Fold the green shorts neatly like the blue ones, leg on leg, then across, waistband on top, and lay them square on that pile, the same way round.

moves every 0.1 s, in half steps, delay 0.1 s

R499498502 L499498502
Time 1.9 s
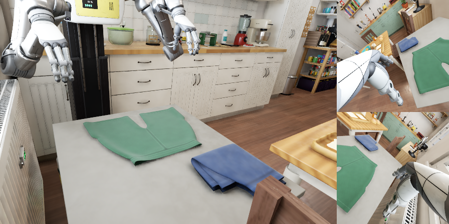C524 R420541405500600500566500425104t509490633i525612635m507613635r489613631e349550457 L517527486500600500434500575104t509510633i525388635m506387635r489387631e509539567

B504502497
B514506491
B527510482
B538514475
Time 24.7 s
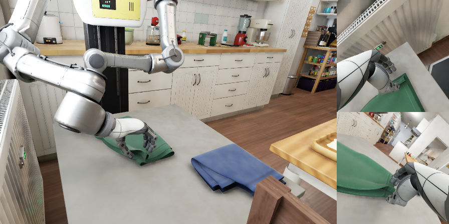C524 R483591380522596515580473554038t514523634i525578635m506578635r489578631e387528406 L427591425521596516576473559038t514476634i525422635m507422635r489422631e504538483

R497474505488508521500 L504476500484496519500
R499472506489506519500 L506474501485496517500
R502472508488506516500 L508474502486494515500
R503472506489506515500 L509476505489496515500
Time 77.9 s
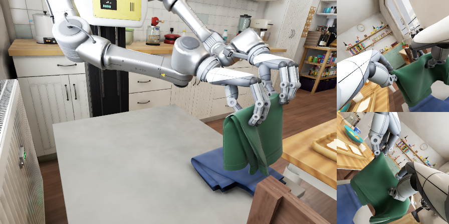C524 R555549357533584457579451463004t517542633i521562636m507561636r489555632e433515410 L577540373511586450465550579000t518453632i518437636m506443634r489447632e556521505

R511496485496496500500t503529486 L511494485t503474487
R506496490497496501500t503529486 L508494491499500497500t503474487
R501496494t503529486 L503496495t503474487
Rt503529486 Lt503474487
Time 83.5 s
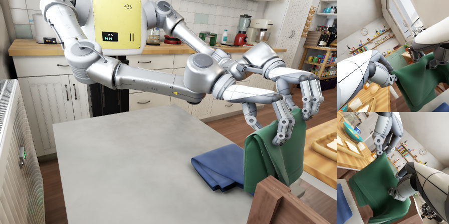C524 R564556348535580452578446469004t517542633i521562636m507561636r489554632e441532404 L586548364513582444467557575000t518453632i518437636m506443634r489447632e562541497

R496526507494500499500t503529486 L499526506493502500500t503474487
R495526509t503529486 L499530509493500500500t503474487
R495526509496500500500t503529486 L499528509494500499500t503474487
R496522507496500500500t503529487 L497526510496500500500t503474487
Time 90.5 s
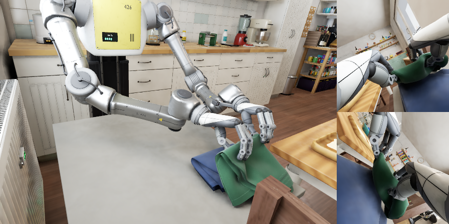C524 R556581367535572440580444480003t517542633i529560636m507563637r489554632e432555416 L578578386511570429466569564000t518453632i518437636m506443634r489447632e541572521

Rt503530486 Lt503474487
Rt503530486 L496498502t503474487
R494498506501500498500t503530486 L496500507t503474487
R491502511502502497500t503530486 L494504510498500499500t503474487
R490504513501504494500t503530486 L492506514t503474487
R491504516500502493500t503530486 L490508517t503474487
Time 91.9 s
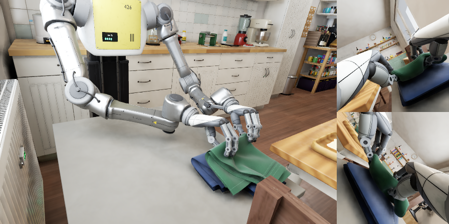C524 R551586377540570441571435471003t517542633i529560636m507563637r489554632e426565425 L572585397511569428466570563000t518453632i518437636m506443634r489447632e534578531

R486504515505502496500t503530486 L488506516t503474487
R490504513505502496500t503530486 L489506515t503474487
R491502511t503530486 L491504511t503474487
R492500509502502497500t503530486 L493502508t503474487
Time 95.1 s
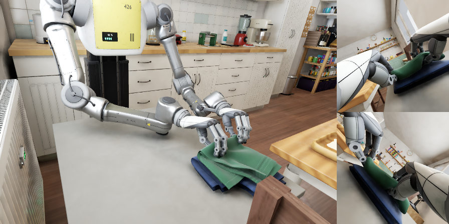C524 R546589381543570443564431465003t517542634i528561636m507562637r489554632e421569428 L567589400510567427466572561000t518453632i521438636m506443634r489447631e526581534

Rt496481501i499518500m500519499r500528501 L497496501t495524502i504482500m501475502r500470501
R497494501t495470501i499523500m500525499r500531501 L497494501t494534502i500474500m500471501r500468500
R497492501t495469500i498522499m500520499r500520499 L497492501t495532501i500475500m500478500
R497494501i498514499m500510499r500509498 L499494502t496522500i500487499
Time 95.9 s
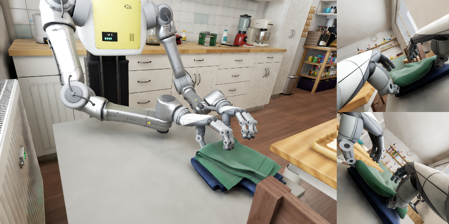C524 R545586381544570443564431465059t513514633i525589635m507589635r489589631e420570427 L567586401510566426466572560055t513482633i525411636m507411635r489411631e527581535

R490498508 L498500511t497518500
R489498510 L498500511t497517499
R488498512t498491500 L497500512t497516499
R488498512 L497496512t499503500
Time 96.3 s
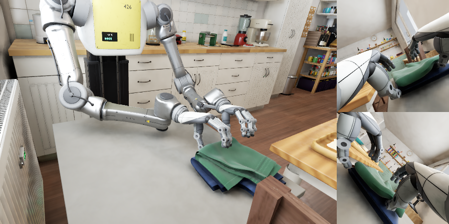C524 R544586383544570443564431465062t512510633i525588635m507589635r489590631e419570428 L567586403510567426466572561070t511497633i525411636m507411635r489411631e527581537

R486498513t499493500 L496492514t501491501
R485496514 L496492514t502488501
R485496514t499495500 L498494515
R485496514t499497500 L498494515
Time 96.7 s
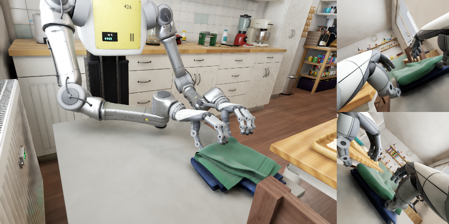C524 R541585386544570443564431465067t511505634i525588635m507589635r489590631e416572429 L567585406510567426466572560061t512489634i525411636m507411635r489411631e528581540

R485494514t501505500e489504498 L498494515
R485492514t501507500 L496494514t500499500
R486494513t501507500 L496492514
R487494514 L496492514
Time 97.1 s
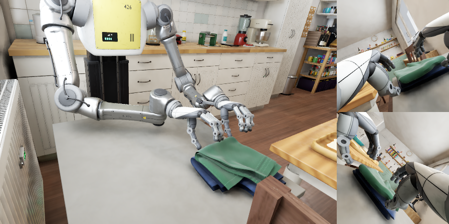C524 R538584389544570443564431465062t512511634i525588635m507589635r489590631e413574430 L567584409510567426466572560060t512487634i525411636m507411635r489411631e528581544

R488494512 L498494515
R489494510 L497496512
R489496510 L497496510
R490498508 L498496508
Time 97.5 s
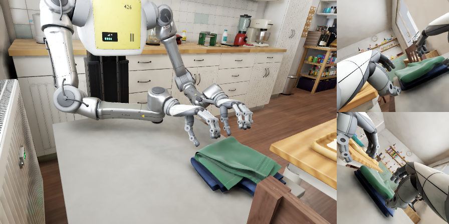C524 R537583391544570443564431465060t512513634i525588635m507589635r489590631e411575431 L567584411510567426466572560060t512487634i525411636m507411635r489411631e529580546

R492498507 L498498508
R492498507 L498498508
hold
R496498502
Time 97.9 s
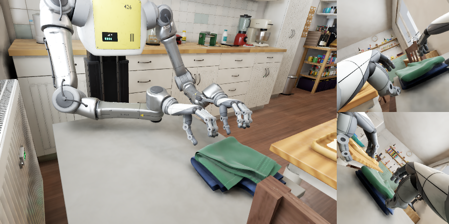C524 R535583392544570443564431465060t512513634i525588635m507589635r489590631e410575431 L567584413510567426466572560060t512487634i525411636m507411635r489411631e529580548

hold
hold
R496492500504502500500t500497500i500503500m500503500r500503500 L498492503504500500500t499503500i500497500m500496500r500497500
R493484500508502502500t499494500i500507500m500507500r500506500 L498486503508500502500t499507500i500493500m500493500r500493500
R491478499510502506500t498491500i500510500m500510500r500509500 L500480504511500502500t498510500i500490500m500490500r500490500
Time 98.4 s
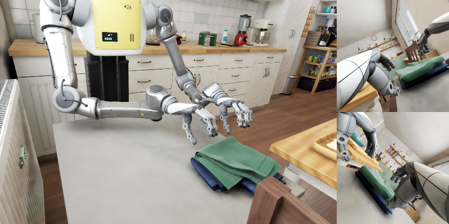C524 R535582392543571444564433463063t512511634i525590635m507590635r489591631e410575431 L567583413510568428466570562063t512489634i525409636m507409635r489409631e530579548

R489476498512500507500t498490500i500511500m500511500r500510500 L501478505515500502500t498511500i500490500m500490500r500489500
R487472499514500508500t498489500i500511500m500510500r500511500 L499474506517500503500t498510500i500490500m500489500r500489500e568456507
R483468497516502509500t498489500i499509500m500510500r500510500e504484473 L500470507519500504500t498510500i500490500m500489500r500491500
R481464493517502510500t498490499m500510500r500509500e505474459 L501466505519500504500t499509499m500490500r500490500
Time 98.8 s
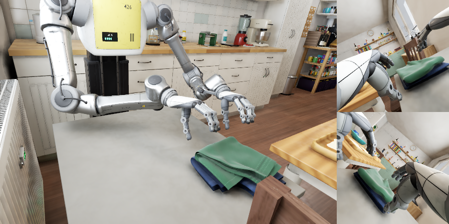C524 R532577392538578451567440457090t510498634i525605635m507604635r489605632e410574429 L567579415509576436464562569091t510502634i525395636m507396636r489395631e541573550

R478464490519502511500i499502501r500507500e505472459 L502466504521502503500t499506499i500495499
R476462486519502511500i500503500e507474465 L504462505523502504500i500497499
R473462482521502512500i500504499e507474467 L506460506525500505500
R470460480521502512500e507472465 L507458504525500505500
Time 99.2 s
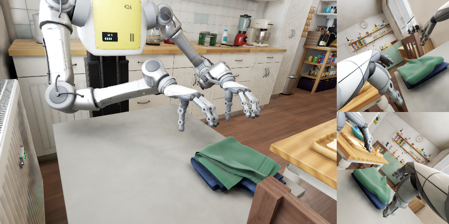C524 R528571390531587463571453448104t509490633i524610636m507612635r489613632e411569421 L568572416506586449462549578104t509510633i525388635m507388636r488387631e557560549

R469458477521502512500 L508458502523502504500
R467462474519502511500 L509458501523502504500
R467462474519502511500 L511458502523500504500
R468464472519502511500 L511462502521500503500
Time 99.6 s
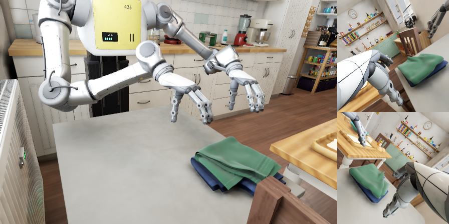C524 R520562385522595478574469440104t509490633i524609636m507612635r489613632e411562412 L571563417502594467461531587104t509510633i525388635m507388635r489386631e572541543

R468466472517502510500 L509462501520502502500
R471470474514502508500 L507466500517502503500
R473474475512502507500 L507470500514500504500
R475478479510502506500 L507474500512500503500
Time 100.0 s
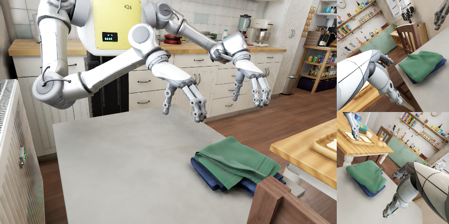C524 R514557380516598489575480437104t509490633i524609636m507612635r489613632e411558408 L573557418500598478461520590104t509510633i525388635m507388635r489386631e576532539

R480482483509500505500 L505478499511500502500
R487488490504500505500 L503484499
hold
R497498501500500500500
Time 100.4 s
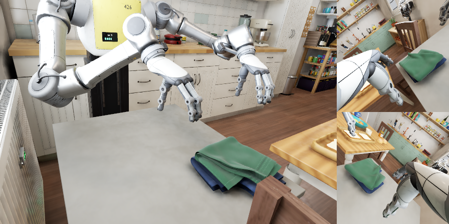C524 R511554377512599493575486436104t509490633i524609636m507612635r489613632e411554404 L574554418499599484461514591104t509510633i525388635m507388635r489386631e579527535

hold
L495500501
L486504504502500501500
L478510506502498501500
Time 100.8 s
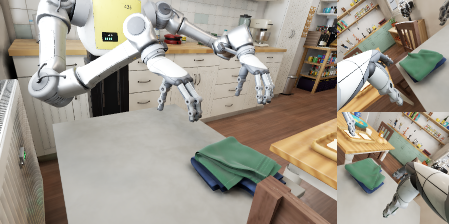C524 R511554377513599494575486436104t509490633i524609636m507612635r489613632e411554404 L574554418499599484461514591104t509510633i525388635m507388635r488386631e579527535

L468516507503496499500
L463522508504496500500
L458530508503496502500
L457536507503496502500
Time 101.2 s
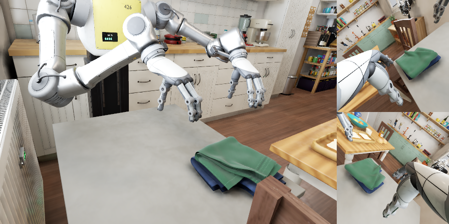C524 R511554377513599494575486436104t509490633i524609636m507612635r489613632e411554404 L566560420498599487458511590104t509510633i525388635m507388635r489386631e577532534

L454544508505496503500
L455548506505496503500
L457552503503496502500
L460556502506494501500e480534486
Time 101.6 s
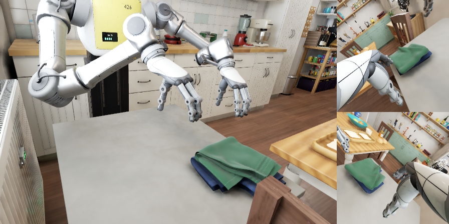C524 R511554377513599494575486436104t509490633i524609636m507612635r489613632e411554404 L557571421497599490455508589104t509510633i525388635m507388635r489386631e572540533

L465554500506494501500
L469552501503496502500
L475550499503496502500
L480544498505496503500
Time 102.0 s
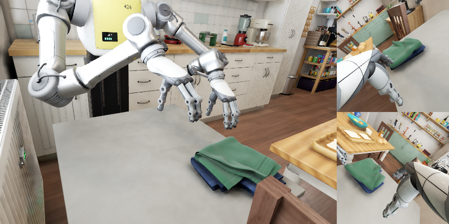C524 R511554377513599494575486436104t509490633i524609636m507612635r489613632e411554404 L550583421495600493451504587104t509510633i525388635m507388635r489386631e568547531

L488536497503496502500
L492530498503496502500
L495524497
L497518498503498499500
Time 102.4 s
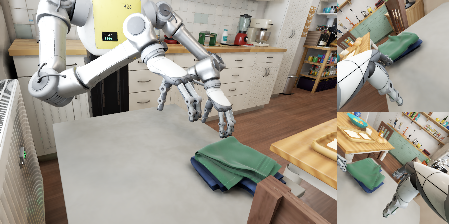C524 R511554377513599494575486436104t509490633i524609636m507612635r489613632e411554404 L549590420494600496449500586104t509510633i525388635m507388635r489386631e565551529

L499508497
L500500496
L501498494
L502498492
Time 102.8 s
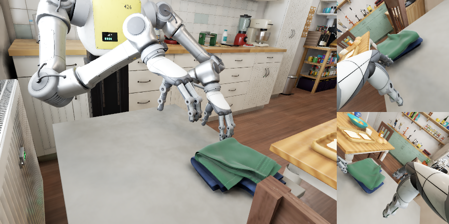C524 R511554377513599494575486436104t509490633i524609636m507612635r489613632e411554404 L549591420494600497448500586104t509510633i525388635m507388636r489386631e564551528

L505498491
L505496491
L503496490
L503498490
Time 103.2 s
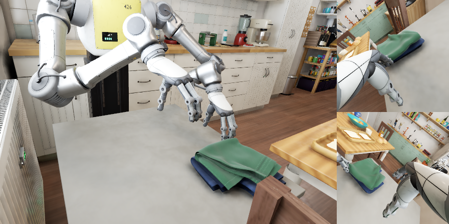C524 R511554377513599494575486436104t509490633i524609636m507612635r489613632e411554404 L550591417494600497448500586104t509510633i525388635m507388636r489386631e564551526

L502498492
hold
L501498498m500498499
L500498500
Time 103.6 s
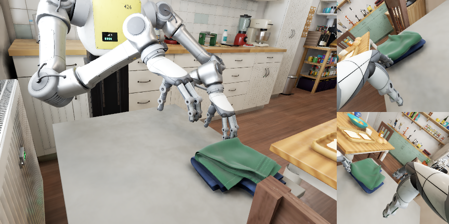C524 R511554377513599494575486436104t509490633i524609636m507612635r489613632e411554404 L551591416494600497448500586104t509510633i525388635m507389635r489386631e564551525

hold
hold
L494498506498500499500m499498500
L493496512
L493492517498502499500
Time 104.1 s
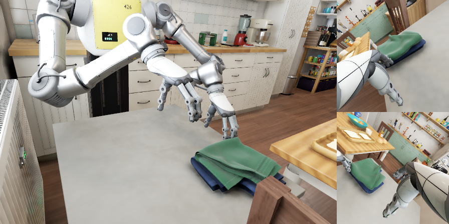C524 R511554377513599494575486436104t509490633i524609636m507612635r489613632e411554404 L551591417494600496448501586104t509510633i525388635m506387635r489386631e564551527

L492488518498502499500m501500500
L493482519497502498500m501501500e511490518
L497476521497504498500
L502468520497504498500
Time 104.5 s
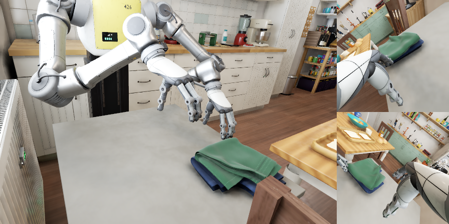C524 R511554377513599494575486436104t509490633i524609636m507612635r489613632e411554404 L550588421496600494450503586104t509510633i525388635m507387635r489386631e566549531

L508460518497504498500
L513452517497504498500
L519446516497504498500
L522440513497504498500
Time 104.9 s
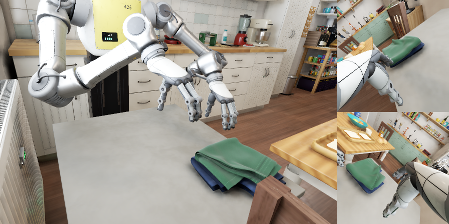C524 R511554377513599494575486436104t509490633i524609636m507612635r489613632e411554404 L552581424497600491452506588104t509510633i525388635m507387635r489386631e569546535

L526438511497502498500
L527438509497502498500
L529440505497504498500
L530442504497504498500
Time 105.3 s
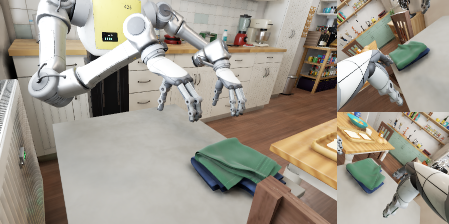C524 R511554377513599494575486436104t509490633i524609636m507612635r489613632e411554404 L558568426498599489454509588104t509510633i525388635m507387635r489386631e574538538

L531446502497502498500
L528452500497502498500e517462507
L525458501497502498500
L521466500498502499500
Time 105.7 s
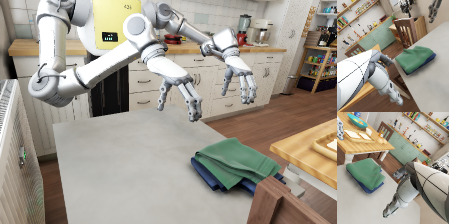C524 R511554377513599494575486436104t509490633i524609636m507612635r489613632e411554404 L566556426499599486457513589104t509510633i525388635m507387635r489386631e578527541

L516474500498502499500
L507484500
hold
hold
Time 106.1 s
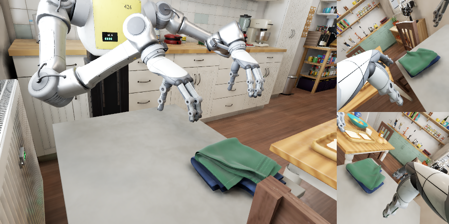C524 R511554377513599494575486436104t509490633i524609636m507612635r489613632e411554404 L569551426500599485458514590104t509510633i525388635m507387635r489386631e579525542

hold
hold
hold
hold
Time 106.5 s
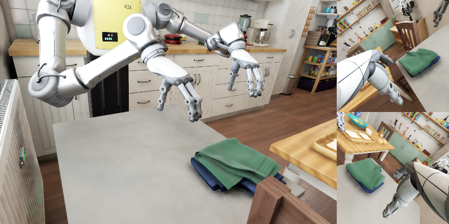C524 R511554377513599494575486436104t509490633i524609636m507612635r489613632e411554404 L569551426500599485458514590104t509510633i525388635m507387635r489386631e579525542

hold
hold
hold
hold
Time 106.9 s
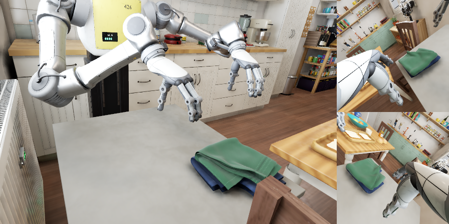C524 R511554377513599494575486436104t509490633i524609636m507612635r489613632e411554404 L569551426500599485458514590104t509510633i525388635m507387635r489386631e579525542

done
